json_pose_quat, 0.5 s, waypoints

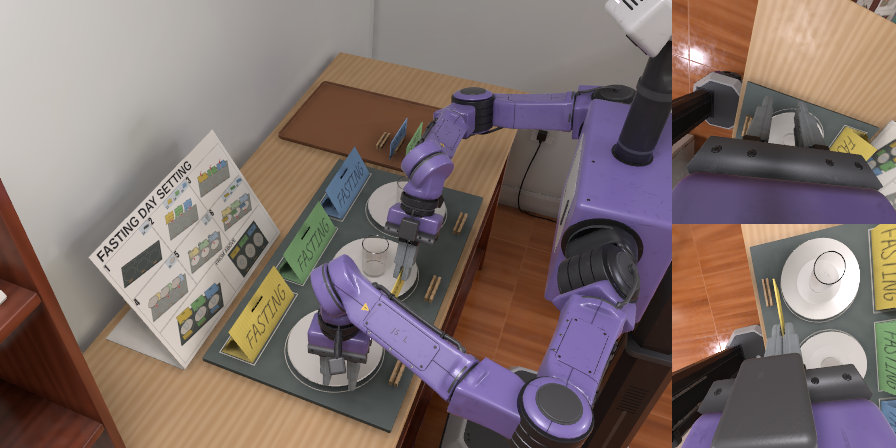R 390 200 183, 3 46 -89, 100 -5 0, 5. L 426 448 164, -4 10 -99, 99 11 -3, 32. Base. Camera 228 1014 1094, 25 -68 -69, -94 -34 0
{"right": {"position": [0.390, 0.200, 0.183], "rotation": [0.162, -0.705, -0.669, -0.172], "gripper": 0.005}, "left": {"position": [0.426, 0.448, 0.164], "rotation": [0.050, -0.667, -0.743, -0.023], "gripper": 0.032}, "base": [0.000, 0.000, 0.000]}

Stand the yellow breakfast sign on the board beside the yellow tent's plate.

{"right": {"position": [0.357, 0.293, 0.099], "rotation": [0.163, -0.704, -0.668, -0.176], "gripper": 0.000}}
